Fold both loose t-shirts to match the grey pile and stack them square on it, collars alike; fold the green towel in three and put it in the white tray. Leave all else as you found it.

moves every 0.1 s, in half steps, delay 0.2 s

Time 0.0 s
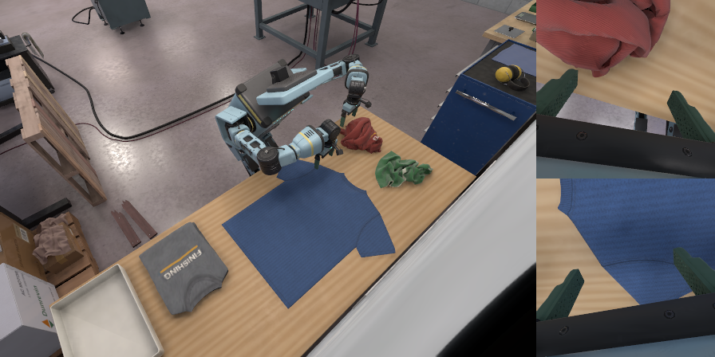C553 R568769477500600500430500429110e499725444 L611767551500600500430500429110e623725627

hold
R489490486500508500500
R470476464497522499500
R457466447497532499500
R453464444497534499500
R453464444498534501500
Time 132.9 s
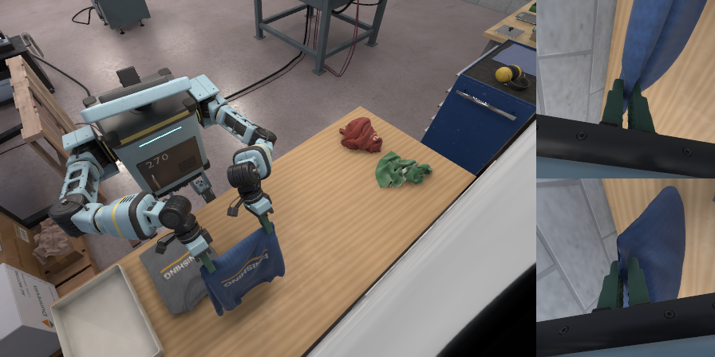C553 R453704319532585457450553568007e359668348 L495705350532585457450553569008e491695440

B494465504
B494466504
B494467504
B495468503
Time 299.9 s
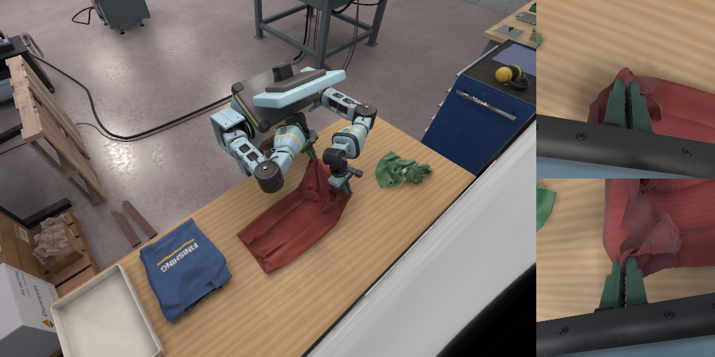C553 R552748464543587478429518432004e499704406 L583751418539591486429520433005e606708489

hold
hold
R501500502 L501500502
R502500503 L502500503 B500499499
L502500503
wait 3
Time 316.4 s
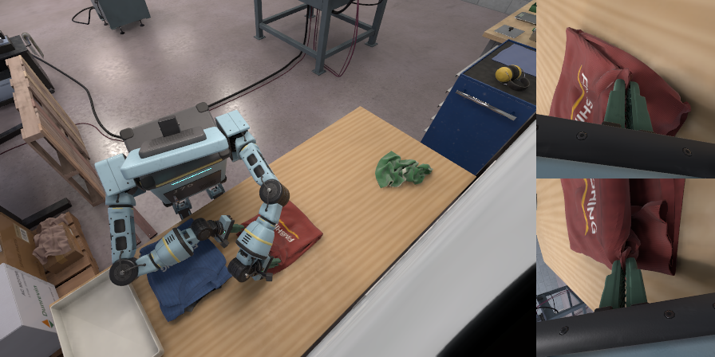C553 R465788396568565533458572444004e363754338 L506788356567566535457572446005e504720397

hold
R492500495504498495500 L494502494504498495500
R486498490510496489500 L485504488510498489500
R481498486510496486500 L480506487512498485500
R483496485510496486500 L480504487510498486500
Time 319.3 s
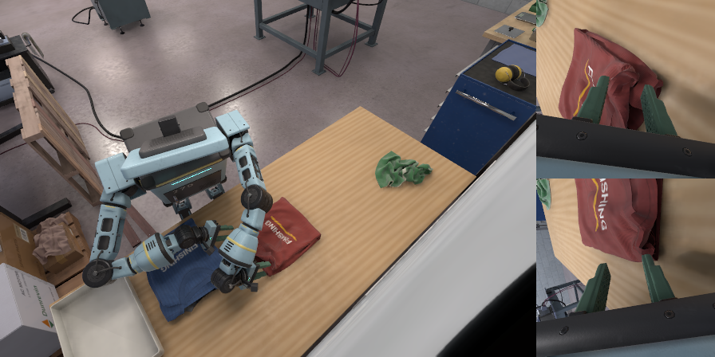C553 R453779387570562536462575446040e346744333 L493781346569563537460575448041e487719390

hold
R509486506496502512500 L504482507493502511500e532462510
R515470512490504525500 L508462516485504521500e566426527
R520462516487504532500 L511452524481506526500e581420539
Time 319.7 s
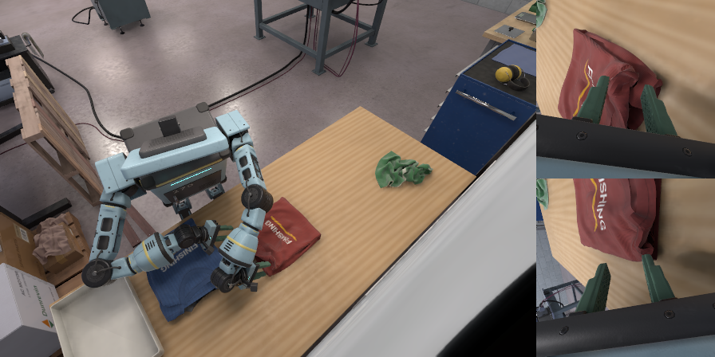C553 R453779386569563535460574445040e346744333 L493780346568564536458574448041e487719390

R520466516485506533500 L507456526482506528500e578434545
R516464514487506532500 L507454522482504528500
R516464514487504532500 L507452519481504526500
R516464514487504532500 L507452522479506527500
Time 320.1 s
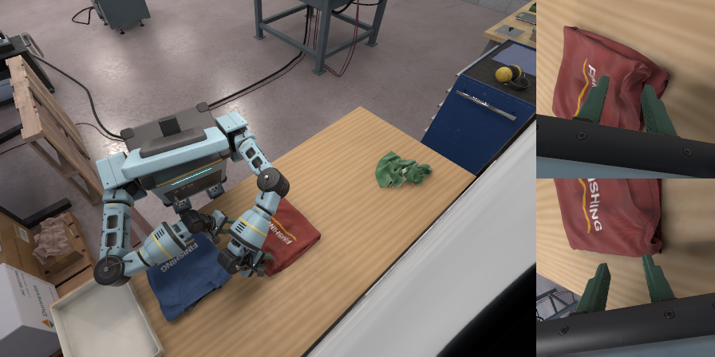C553 R457771390554580526443558441040e363734330 L495771351556579524443558441041e502704397

R517462515487504532500 L508454523481506526500
R516462514487506532500 L508452523481504526500
R513464513488504529500 L507456519483504525500
R508478509493502519500 L505472511491504515500
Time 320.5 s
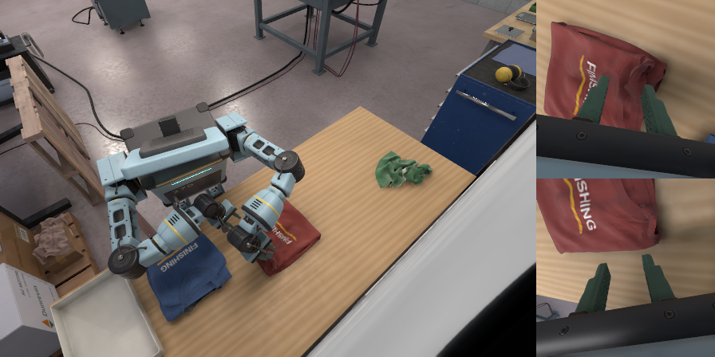C553 R461763392534593517430537439040e381720333 L496760355539591510431536437041e518696410

R502492503
L497500499500500500500
hold
hold
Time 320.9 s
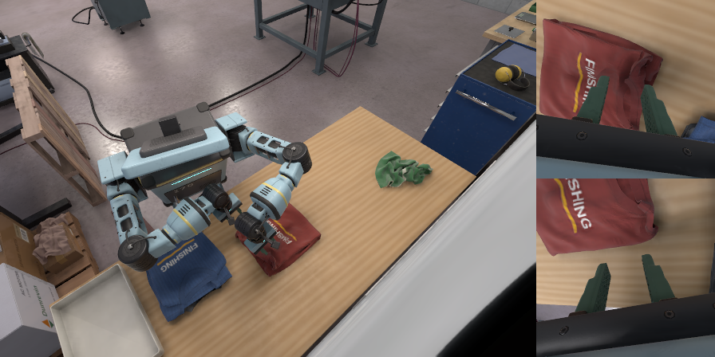C553 R462759394523596512425526439040e391712337 L497755358531595503427526437041e525694418

hold
hold
L499500498 B500501500
B499504501
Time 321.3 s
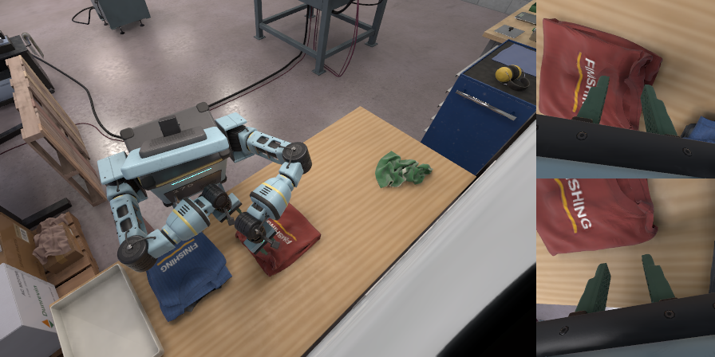C553 R462759394524596512425526439040e391712337 L497755358531595503427525436041e525694418

B499509502
B498514503
B497518503
B496522504
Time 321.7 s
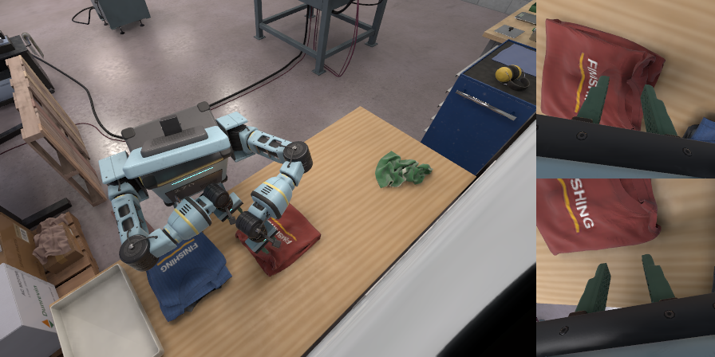C553 R464759395524596513425526439040e393712338 L499755359531595503428526436041e527694419

B496525505
B495529506
B495532506
B494534506
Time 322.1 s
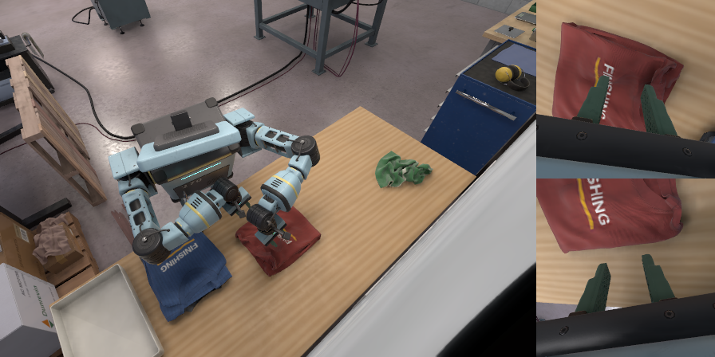C553 R473759402524596513426526438040e401712344 L508755367531595504428526435041e534694426

B494536507
B494537507
B494538507
B493538507
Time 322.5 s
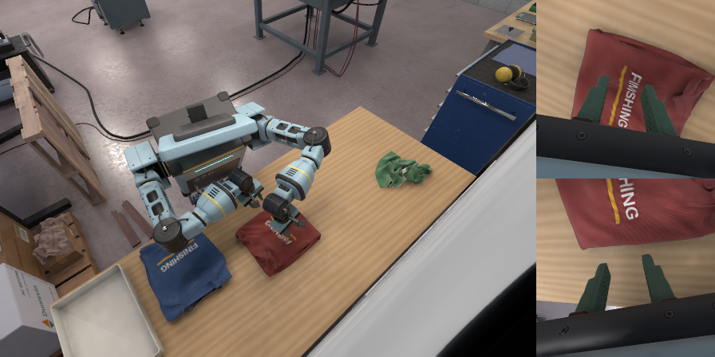C553 R486759413523596513428526436040e415712353 L522755378531595504430526434041e546694438

B493538507
B494537507
B495534507
B495532507
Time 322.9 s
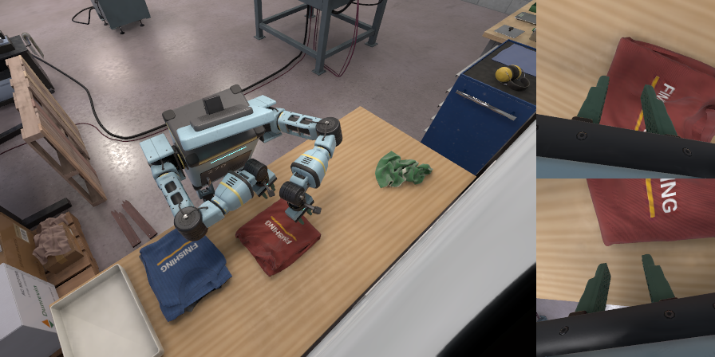C553 R500759425523596514429526435040e430712363 L537755391531595505431526432041e560694452

B495530506
B495527505
B496523504
B497519503
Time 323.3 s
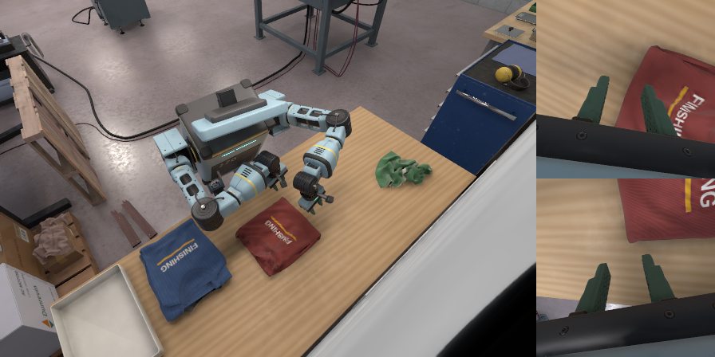C553 R512759435523596514430526433040e444712372 L549755402530595505432526431041e571694463

B498515503
B498510502
B499506501
hold
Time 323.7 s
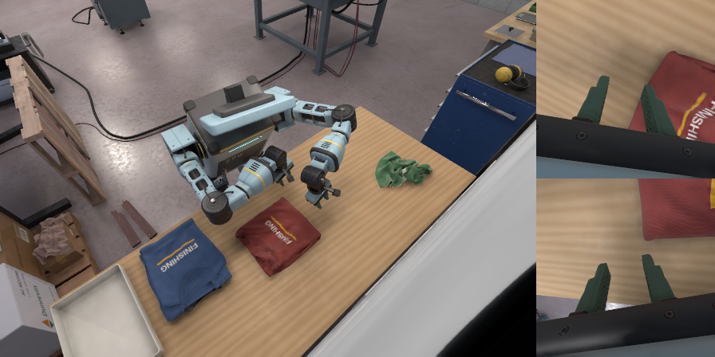C553 R518759441522596514431526433040e452712378 L556756408530595506433525430041e578694470

hold
hold
hold
hold
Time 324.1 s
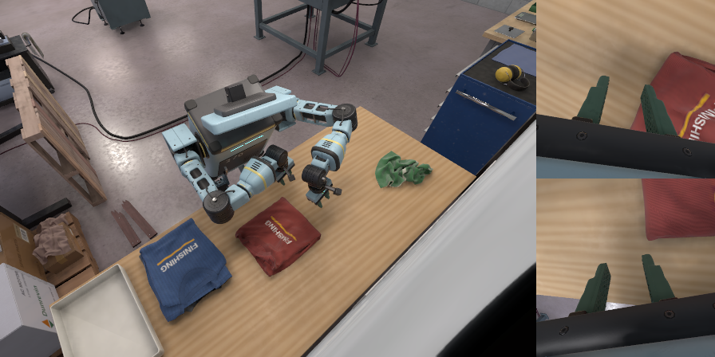C553 R519759442522596514431526433040e453712379 L556755409530595506433526430041e579694472

R500502500501514502516 L500504496501514502516
R500506496500528504500 L496508490503528505500
R500508496502532506500 L496508490504534507500
R500508496502534506500 L498508489503534505500
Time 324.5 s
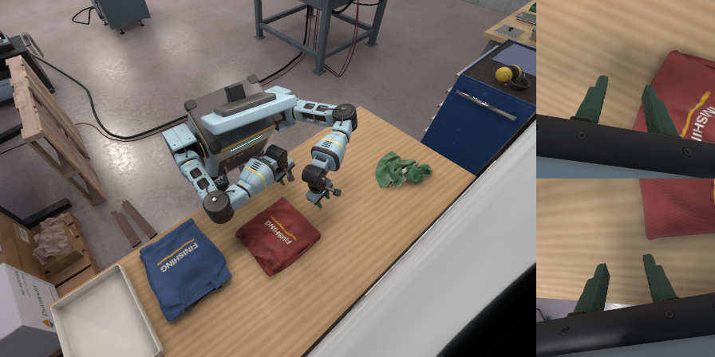C553 R519759442523596513426526438050e453712379 L556756408530595504428525435050e579694472

R501506497502534506500 L498508489505532504500
R501506497502532506500 L496508490506532506500
R500506496502532506500 L495508489504534507500
R500506496500534504500 L498510489503534505500
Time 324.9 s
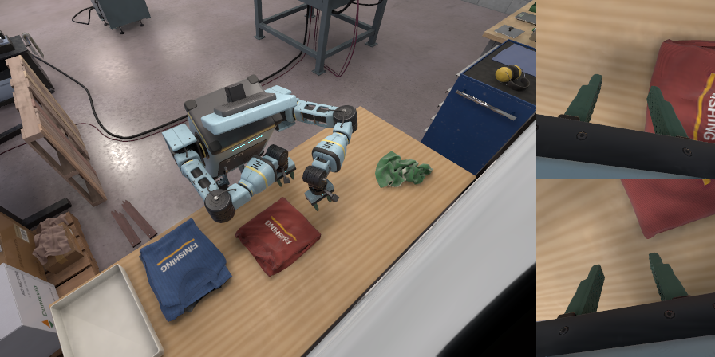C553 R519761441521597509412523458056e454712380 L556758406527596501414524456057e580696472

R498506497500534504500 L498510489503532505500e502500499
R498508497502534506500 L496508490503534505500e500502500
R498508497502532506500 L496506490505534504500e501508497
R501506497502532506500 L498508489503532505500e503510501
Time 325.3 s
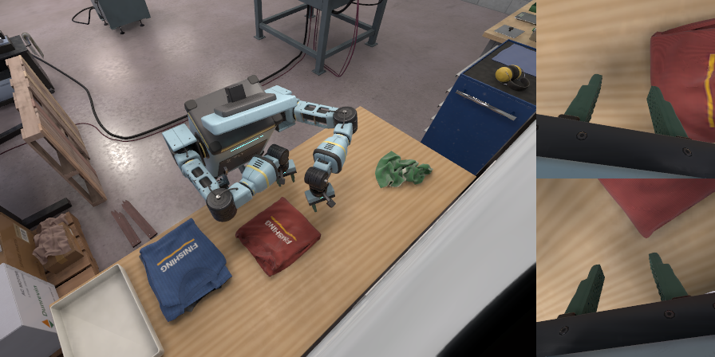C553 R518763440519598505404519482056e456712381 L555760404522597498404521480057e581698472

R501508497502532506500 L496512490504532507500e502510499
R501504497500534504500 L496506490504534507500
R498508497503534505500 L496510490506534506500
R498506497503532505500 L496510490505534504500
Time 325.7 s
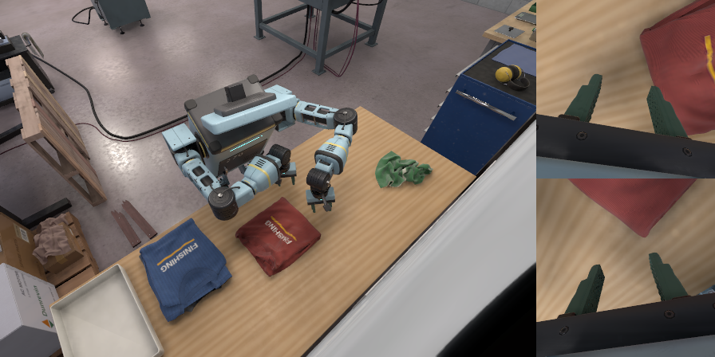C553 R518764439515599502401515506056e457711382 L554761402518598496402518505057e581699472

R498506497502532506500 L496508490503534505500
R498506497500532504500 L496508490503532505500
R499508498500534504500 L497508492503532505500
R499508498502534506500 L495510492504534507500
